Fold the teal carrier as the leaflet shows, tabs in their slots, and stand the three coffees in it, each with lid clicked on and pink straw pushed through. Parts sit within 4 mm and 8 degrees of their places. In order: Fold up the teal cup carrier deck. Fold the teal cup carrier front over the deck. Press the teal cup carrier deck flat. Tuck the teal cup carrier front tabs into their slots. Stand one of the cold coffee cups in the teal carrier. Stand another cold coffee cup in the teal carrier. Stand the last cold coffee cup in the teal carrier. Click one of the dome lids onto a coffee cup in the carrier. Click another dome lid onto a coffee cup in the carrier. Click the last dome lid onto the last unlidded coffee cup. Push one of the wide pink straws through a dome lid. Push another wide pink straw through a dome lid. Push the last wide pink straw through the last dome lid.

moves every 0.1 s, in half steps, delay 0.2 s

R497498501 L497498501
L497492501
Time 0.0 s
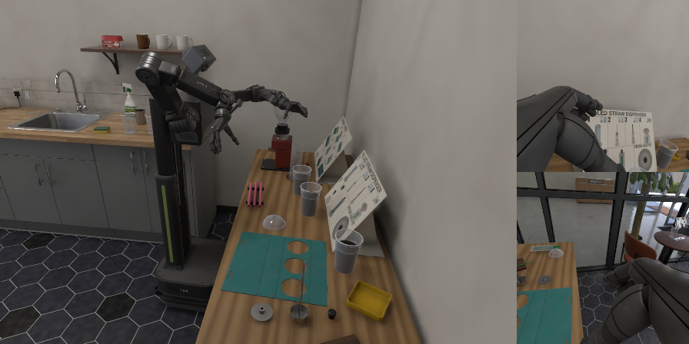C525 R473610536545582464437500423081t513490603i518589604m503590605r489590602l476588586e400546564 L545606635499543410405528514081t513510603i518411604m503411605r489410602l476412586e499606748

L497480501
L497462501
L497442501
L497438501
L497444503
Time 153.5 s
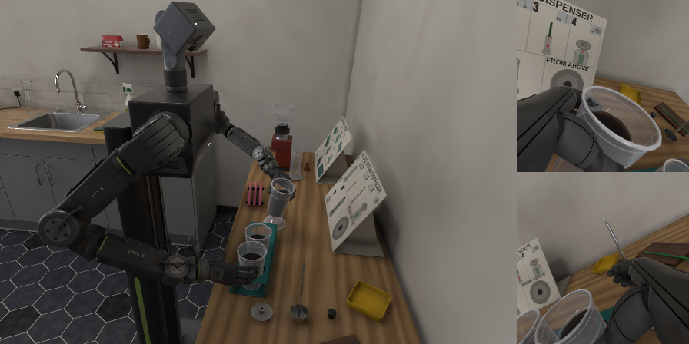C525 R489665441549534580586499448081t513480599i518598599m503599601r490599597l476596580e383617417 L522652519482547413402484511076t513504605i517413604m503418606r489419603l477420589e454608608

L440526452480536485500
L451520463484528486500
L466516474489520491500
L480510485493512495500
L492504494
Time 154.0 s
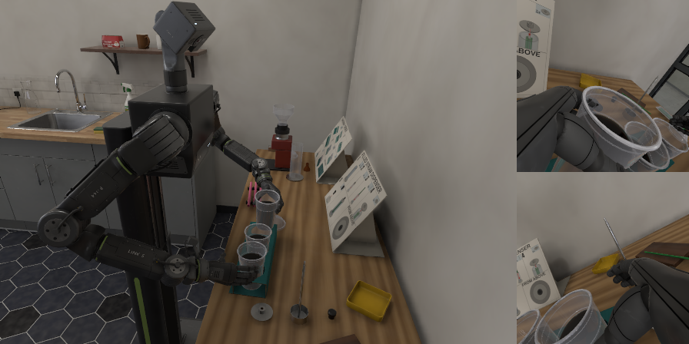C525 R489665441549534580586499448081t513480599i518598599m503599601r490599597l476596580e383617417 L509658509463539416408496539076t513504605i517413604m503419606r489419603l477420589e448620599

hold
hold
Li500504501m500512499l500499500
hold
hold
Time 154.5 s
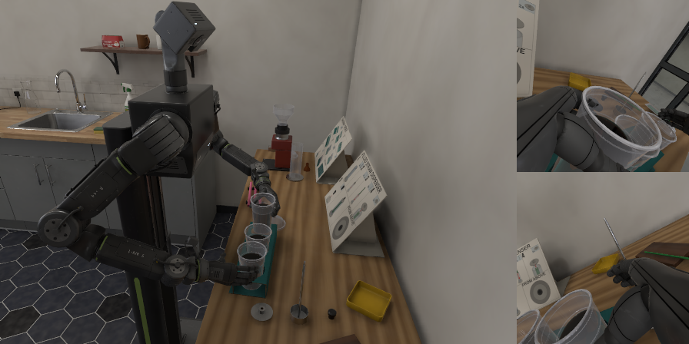C525 R489665441549534580586499448081t513480599i518598599m503599601r490599597l476596580e383617417 L506659507459537417410500544076t513504605i517413604m503419606r489419603l477420589e447623597

L500500500498500499500
L499508502496500498500
L499516502494500499500
L498528504494500499500
L497538501
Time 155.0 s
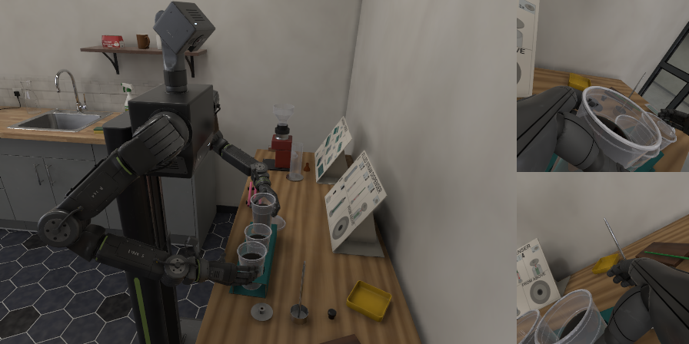C525 R489665441549534580586499448081t513480599i518598599m503599601r490599597l476596580e383617417 L506660507459537416410500544076t513504605i517413604m502419606r489419603l477419589e446623596

L497550501
L500558500
L500558500
L500552500
L500540500
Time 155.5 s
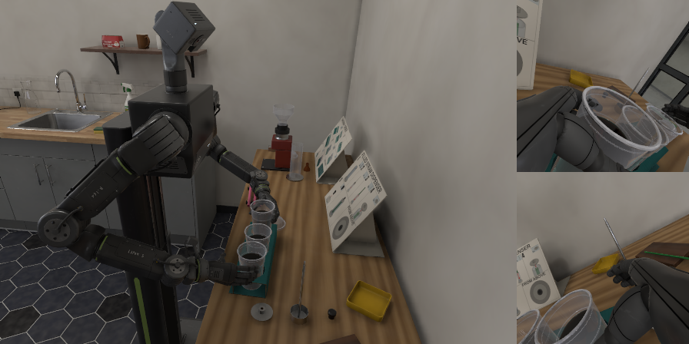C525 R489665441549534580586499448081t513480599i518598599m503599601r490599597l476596580e383617417 L506668507459534415410502544076t513504605i517413604m502419606r489419603l477419589e444628590

L500526500
L500514500
hold
hold
hold
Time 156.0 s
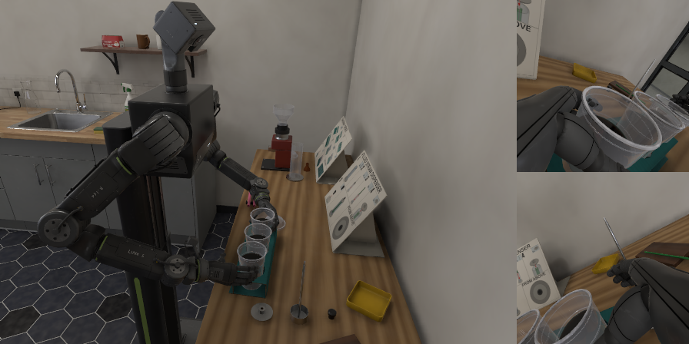C525 R489665441549534580586499448081t513480599i518598599m503599601r490599597l476596580e383617417 L506676507459534415410502544076t513504605i517413604m503419606r489419603l477419589e444632586

R512494488499504497500 L498504499t499488502i499503501m501509500r500503501
R524486476498508495500 Lt500496501i500501500m500503500r500501500
R543476451497516492500 Lt500501500i500499500m500499500r500499500
R560466433496524489500 Li500499500r500499500l500499499
R575458415495530487500 Lt499500500i500499500m500499500r500498500l500498499
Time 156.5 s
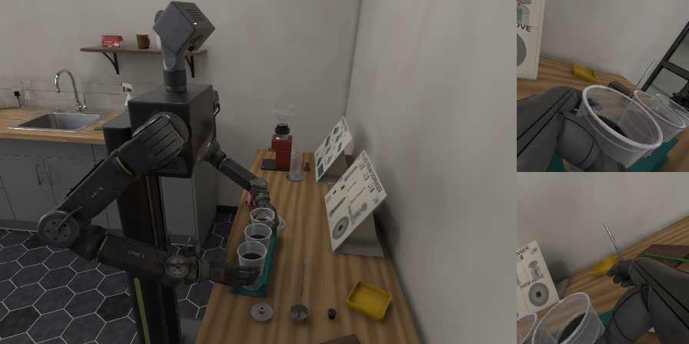C525 R490664440551534579585498447081t513480599i518598599m503599601r490599597l476596580e383617417 L506677508460534415410502544078t515505605i517412604m503418606r489419603l477419589e444632586

R580452408494532489500 L500500500t499500500i500499500m500498500r500498500l500497499
R582448403495532491500 L502496505t499503499i500497499m499494500r500494500l500494497
R582446403497532497500 L507490514t498510495i500493497m500487496r500489496l500492495
R585442406500528500500 L515478531t497513492i500491494m500487494r500489495l500489492
R586436413502522505500 L522466545t498508495i500495496m500492495r500491495
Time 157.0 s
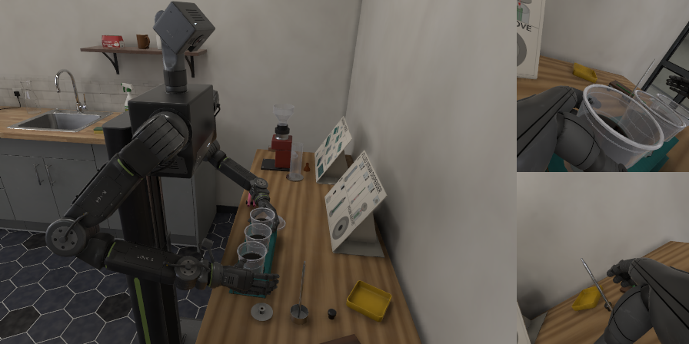C525 R505656423567532567573490432081t513480599i518598599m503599601r490599597l476596580e389622413 L506677508459534415410502544081t515510603i518407602m503414606r489414603l477415588e444632586

R588426429504510511500 L527454558i500499499
R583416449505496513500e600408337 L531446564t502499501r500497499l499495496
R571408477507480514500e599390355 L531434568505500498500i500501501l499497498
R557404503506468511500 L531420568511498494500t501499500l499497498
R537406525504460506500 L528404569518496493500t499500500i500501500e512416577
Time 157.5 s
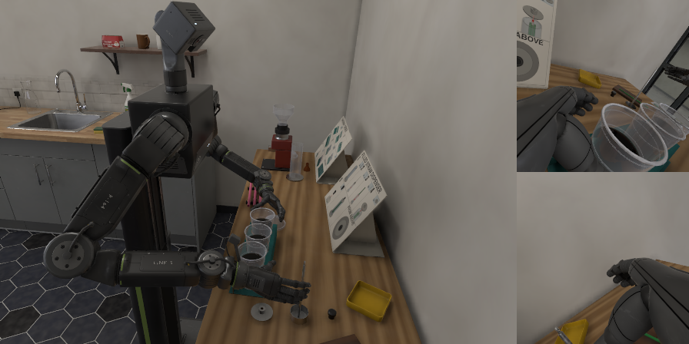C525 R524642405573534559564494424081t513480599i518598599m503599601r490599597l476596580e405614385 L511670517459535415410502544081t513520598i518401598m503401600r489402597l477406582e446627592

R521414537504458502500 L527392569522496490500e514396583
R506430536503464499500 L525382568525496489500e519382581
R501450529501474498500 L526378566527496488500
R498472514501486498500 L525378563526496490500
L525378561526498490500
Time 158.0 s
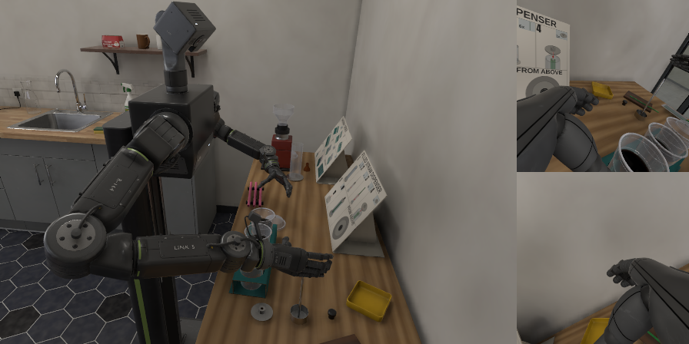C525 R532624409554535577582500443081t513480599i518598599m503599601r490599597l476596580e421591366 L517650532464548420409501542081t513519598i518402599m503401600r489401597l476404579e448609607

R497496501501498498500 L524378559526498490500
L525378561527498488500
L525380563529496489500
L526380566529496489500
L525384563526496490500
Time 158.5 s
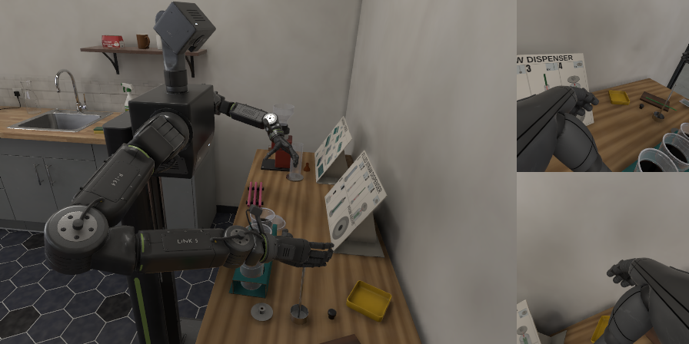C525 R532620411549534580586499448081t513480599i518598599m503599601r490599597l476596580e422588365 L524625545470566431408500539081t513520598i518402599m503401600r489401597l476404579e448589616

L524392559525496489500
L518412547521496492500
L513436536516498494500
L506462520
hold
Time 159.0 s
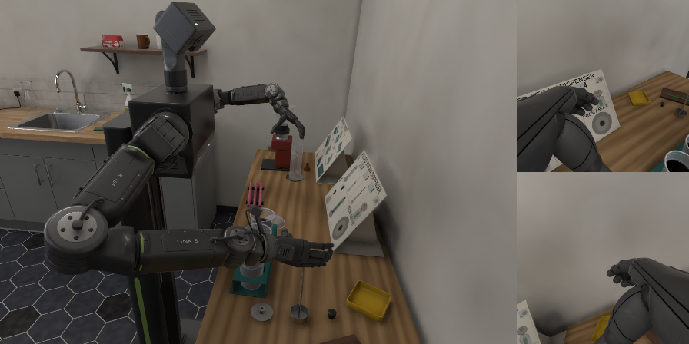C525 R531620411549534580586499448081t513480599i518598599m503599601r490599597l476596580e422588365 L529603558478580444407500537081t513520598i518402599m503401600r489401597l476404579e449585617

hold
hold
L497500501
hold
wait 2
R496498500 L495498502
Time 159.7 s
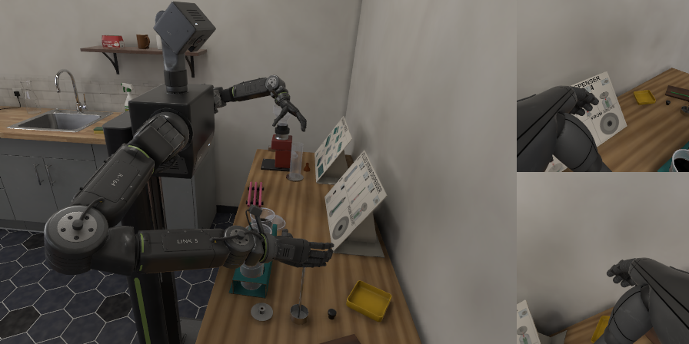C525 R532620411549534580586499448081t513480599i518598599m503599601r490599597l476596580e422588365 L530598561479582447407500536081t513520598i518402599m503401600r489401597l476404579e451584617

hold
hold
R496498500 L496500500
hold
hold
hold
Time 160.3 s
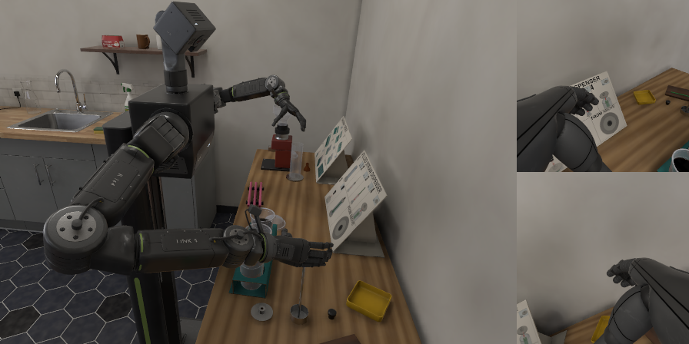C525 R531620411549534580586499448081t513480599i518598599m503599601r490599597l476596580e422588365 L530598561479582447407500536081t513520598i518402599m503401600r489401597l476404579e451584617

B500501500
B499506499
B497512497
B495519495
B493526493
B492533492
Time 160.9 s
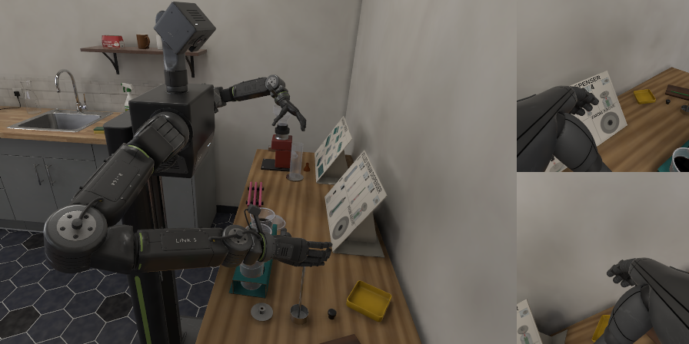C525 R530621413549534580585500448081t513480599i518598599m503599601r490599597l476596580e421588367 L530598562479582447407500537081t513520598i518402599m503401600r489401597l476404579e451585620

B490538490
B489544489
B488549488
B487554487
B485558485
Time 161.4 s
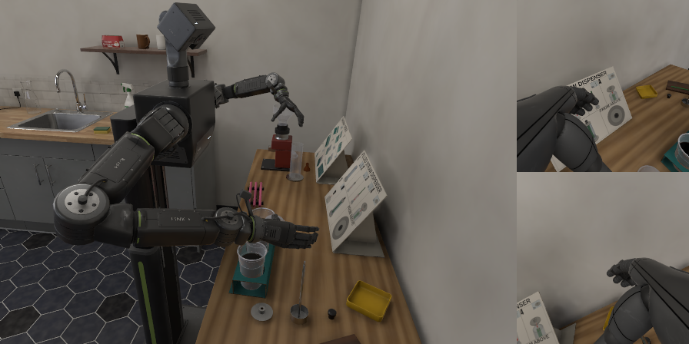C525 R525620430552534578583499445081t513480599i518598599m503599601r490599597l476596580e415588385 L530598579477582448408500540081t513520598i518402599m503401600r489401597l476404579e452585636

B484562484
B484566484
B484568483
B483570482
B483571482
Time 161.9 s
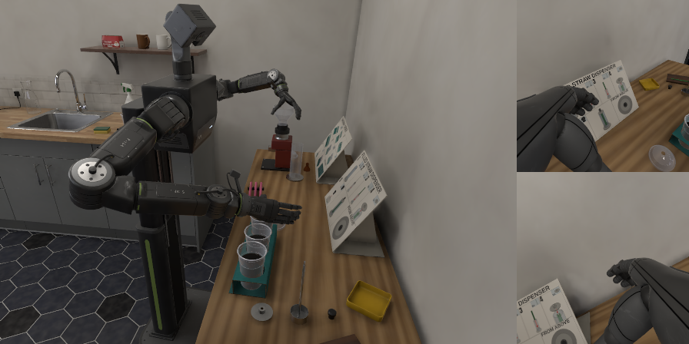C525 R517620456556534575580499441081t513480599i518598599m503599601r490599597l476596580e405588416 L530598605475582449411500545081t513520598i518402599m503401600r489401597l476404579e456585666

B483572482
B483572482
B483571482
B483570483
B483568483
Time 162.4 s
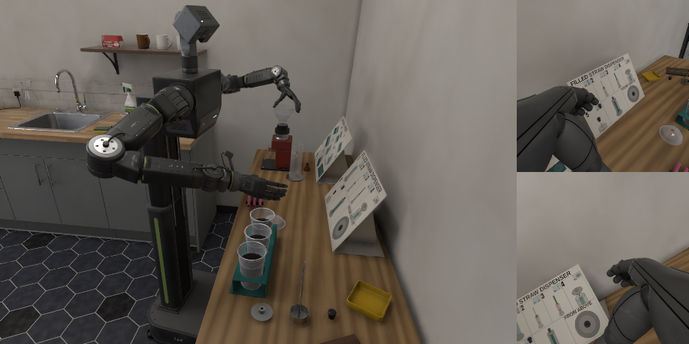C525 R511620488561534572576499435081t513480599i518598599m503599601r490599597l476596580e397588455 L533598636471582451414500550081t513520598i518402599m503401600r489401597l476404579e463585700

B484566484
B485562484
B486558485
B486554486
B488549488
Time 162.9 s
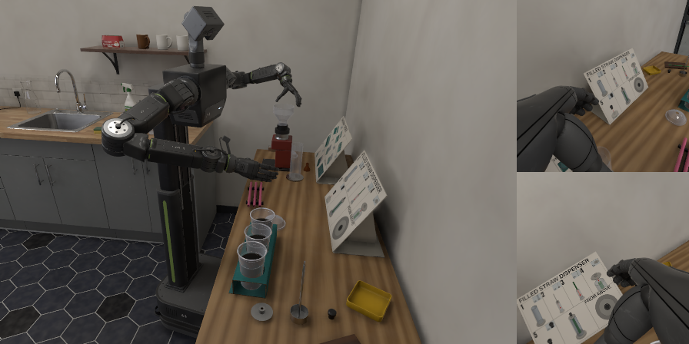C525 R507620518565534568572499431081t513480599i518598599m503599601r490599597l476596580e390588492 L538598664468582452417500555081t513520598i518402599m503401600r489401597l476404579e471585733

B489544489
B491538491
B492532492
B493525494
B495519495
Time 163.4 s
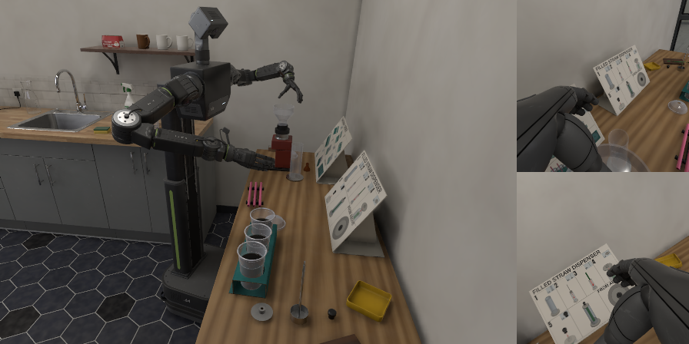C525 R505620538568534565570499428081t513480599i518598599m503599601r490599597l476596580e387588518 L541598683467582454419500559081t513520598i518402599m503401600r489401597l476404579e478585756

B497512497
B499506498
hold
hold
hold
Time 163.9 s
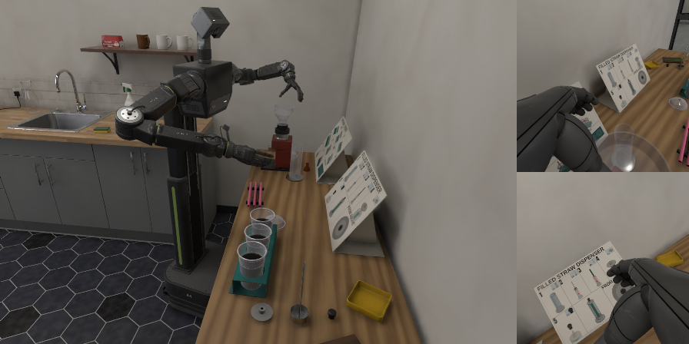C525 R504620545569534564569499427081t513480599i518598599m503599601r490599597l476596580e386588528 L543598689466582454420500560081t513520598i518402599m503401600r489401597l476404579e481584764

hold
hold
L507498514500500496500t500498501i500501501m500502501r500503502l500502502
L519498526501498492500t500497501i500499500m500501500r500504502l500504503
L536500548504498486500t500492503i500503501m500502501
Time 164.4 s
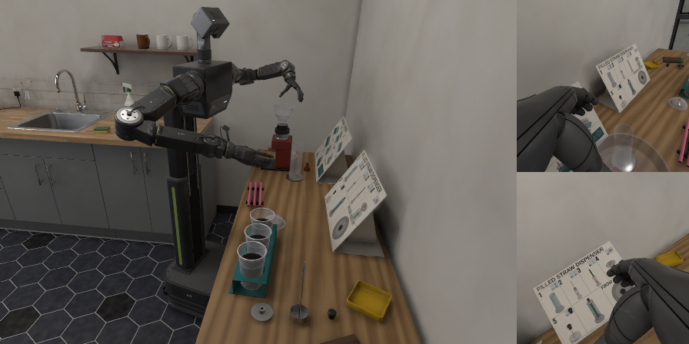C525 R504620544568534564569499427081t513480599i518598599m503599601r490599597l476596580e386588528 L543598689466582454420500560081t513520598i518402599m503401600r489401597l476404579e481585764

L549508567505496483500t500497501i500504502m500503502
L553528582509498480500t500496502i500504502m500501501
L552548586511498481500t500489503i500507503m500503501
L543572582513500481500t500502500i500499500m501500500e487512501
L535588574514502484500t500497501i500501501m500503501
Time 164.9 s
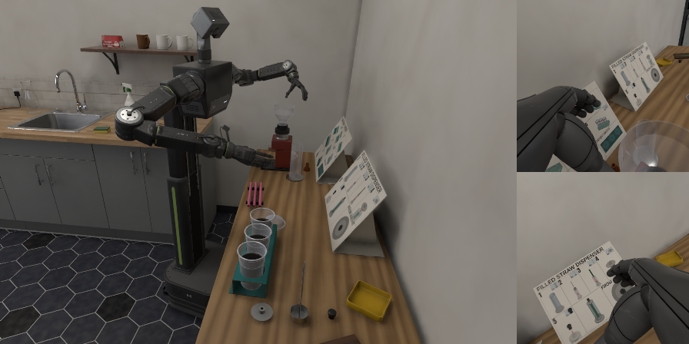C525 R504620544568534564569499427081t513480599i518598599m503599601r490599597l476596580e386588528 L552601700476587457419507559081t513513601i518406601m503404602r489405599l476408582e480586764

L525602568515504485500t500507498i500498500m500500501
L516608562515504487500i500499500
L508612556516506488500m500499500
L503614552517508490500e493514497
L498616545517510492500e497510497
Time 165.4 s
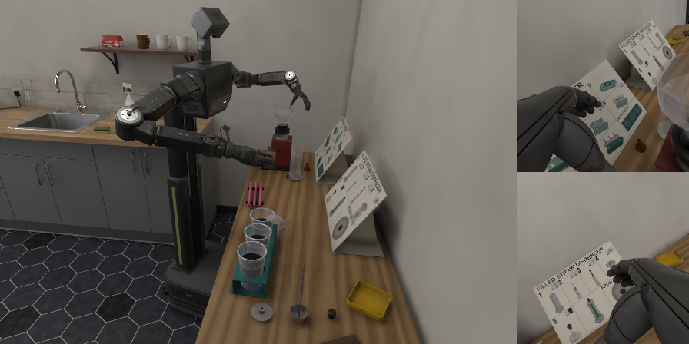C525 R504620544569534564569499427081t513480599i518598599m503599601r490599597l476596580e386588528 L559621716484592465422510561081t512514601i518406602m503405603r489405599l476408582e478590763

L492620538516512494500e502508496
L488622532516514494500
L484622526515514496500
L482622521515514496500
L480622515512514497500
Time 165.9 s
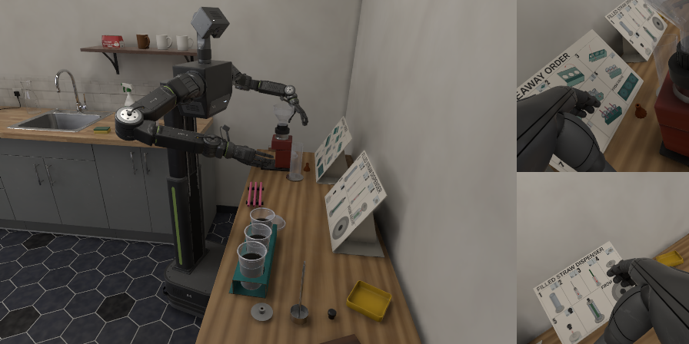C525 R504620544569534564569499427081t513480599i518598599m503599601r490599597l476596580e386588528 L559646725487596477428507569081t512515601i518406602m503405603r489405599l476408582e477593763

L480620511512514497500
L481612509512514499500e510546476
L482592505510512498500e507538479
L488564503507508499500
L491536500
